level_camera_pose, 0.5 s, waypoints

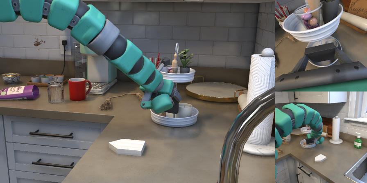R 112 311 1104, 42 55 72, 86 0 -50, 82. Camera 424, 0 26 97, 100 -1 0
R528578526542555572586500450082

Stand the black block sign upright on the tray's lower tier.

R529588528543554572586499449072
